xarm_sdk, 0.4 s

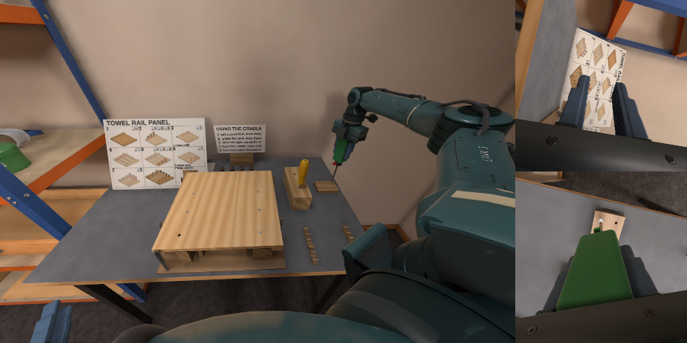R 424 -637 176, -1 1 -100, -100 8 1, 42. L 395 236 111, 100 -2 -2, 2 1 100, 26. Base. Head -32 38. Camera 103 -46 542, 67 -42 -62, -53 -85 0
right.set_servo_cartesian([423.6, -637.1, 175.8, 179.2, 0.6, -94.3])
right.set_gripper_position(324)
left.set_servo_cartesian([394.9, 235.6, 111.1, 91.0, 0.7, 88.8])
left.set_gripper_position(201)
base.move(0.0, 0.0, 0.0)
head.move(-32.0, 38.1)

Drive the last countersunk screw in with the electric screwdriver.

right.set_servo_cartesian([423.2, -636.1, 170.8, 179.4, 0.0, -113.6])
right.set_gripper_position(246)
left.set_servo_cartesian([394.7, 235.9, 111.2, 91.0, 0.7, 88.8])
base.move(-0.1, 0.0, 0.0)
